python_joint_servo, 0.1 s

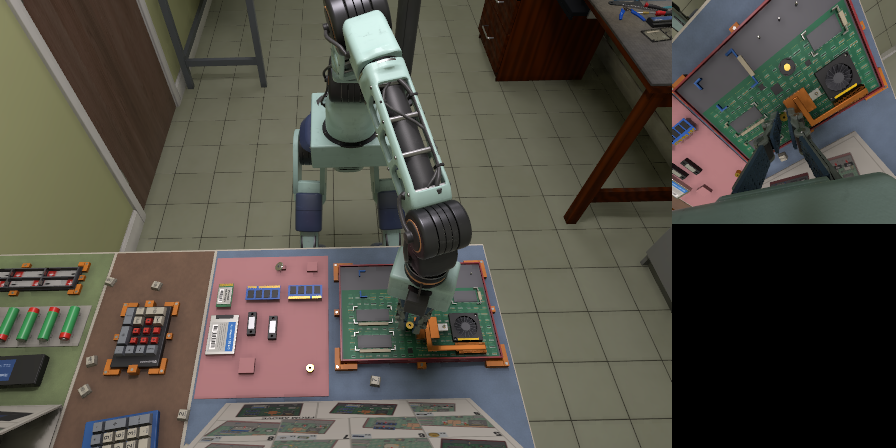R joints 4 36 19 80 -12 66 -142, 588 85 903, 0 0 -100, 36 93 0, 13. Torso joints 246. Base. Camera 922 -45 1648, -60 0 -80, 2 100 -2
arm.servo_j([0.066, 0.621, 0.333, 1.402, -0.213, 1.151, -2.482])
arm.gripper.move(0.013)
torso.move(0.246)
base.move(0.000, 0.000, 0.000)

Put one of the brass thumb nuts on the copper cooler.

arm.servo_j([0.051, 0.619, 0.310, 1.402, -0.198, 1.149, -2.391])
arm.gripper.move(0.007)
